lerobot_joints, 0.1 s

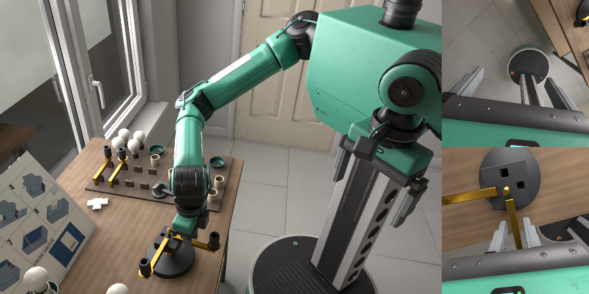R joints 55 19 -70 88 -123 95 113, 585 -48 105, -1 0 -100, -78 -62 0, 28. L joints 101 60 -76 129 -70 105 -107, 411 254 443, 0 0 -100, 0 -100 0, 110. Torso joints 765. Base. Camera 850 454 840, -45 -66 -60, -84 54 4
{"right_j1.pos": 55.3, "right_j2.pos": 19.4, "right_j3.pos": -69.6, "right_j4.pos": 88.2, "right_j5.pos": -122.7, "right_j6.pos": 95.1, "right_j7.pos": 112.7, "right_grip.pos": 26, "left_j1.pos": 101.4, "left_j2.pos": 60.0, "left_j3.pos": -75.8, "left_j4.pos": 129.3, "left_j5.pos": -69.9, "left_j6.pos": 104.7, "left_j7.pos": -107.4, "left_grip.pos": 100, "t1.pos": 765.0, "forward.pos": 0.0, "left.pos": 0.0, "turn_left.pos": 0.0}

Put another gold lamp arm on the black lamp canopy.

{"right_j1.pos": 57.4, "right_j2.pos": 22.3, "right_j3.pos": -68.7, "right_j4.pos": 91.4, "right_j5.pos": -120.1, "right_j6.pos": 97.0, "right_j7.pos": 108.3, "right_grip.pos": 26, "left_j1.pos": 101.4, "left_j2.pos": 60.0, "left_j3.pos": -75.8, "left_j4.pos": 129.3, "left_j5.pos": -69.9, "left_j6.pos": 104.7, "left_j7.pos": -107.3, "left_grip.pos": 100, "t1.pos": 765.1, "forward.pos": -0.1, "left.pos": -0.1, "turn_left.pos": 0.0}
